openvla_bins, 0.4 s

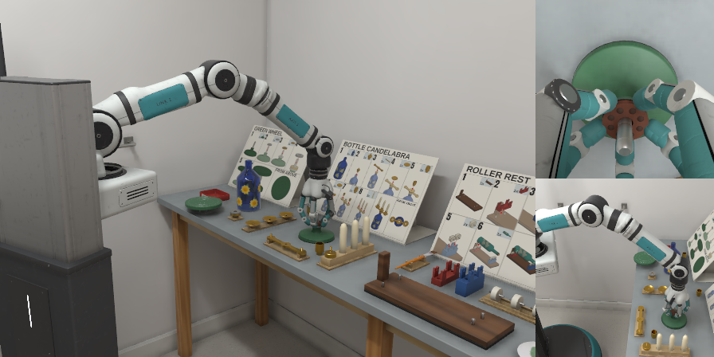R 162 141 1630, -1 97 25, -77 -16 61, 34, tips 0 -25 146, 25 -8 146, 15 21 146, -14 20 146, -23 -8 146. Camera 601, 1 -97 -25

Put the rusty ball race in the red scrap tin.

128 114 125 128 128 128 31 128 128 128 128 128 128 128 128 128 128 128 128 128 128 128
